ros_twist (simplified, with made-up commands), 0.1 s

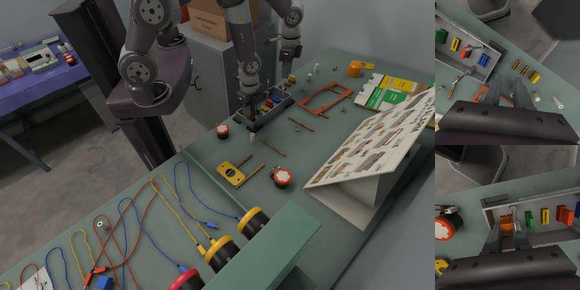R 378 -108 38, 0 0 -100, 74 67 0, 26. L 538 65 102, 0 1 -100, 42 91 0, 27. Base. Camera 351 -757 618, -13 64 -75, 99 4 -13

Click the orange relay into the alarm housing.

right_twist: {linear: {x: 0.011, y: 0.000, z: 0.059}, angular: {x: -0.02, y: -0.03, z: 0.00}}
right_gripper: {position: 0.000}
left_twist: {linear: {x: 0.000, y: 0.000, z: 0.000}, angular: {x: 0.00, y: 0.00, z: 0.00}}
left_gripper: {position: 0.027}
cmd_vel: {linear: {x: 0.000, y: 0.000}, angular: {z: 0.00}}
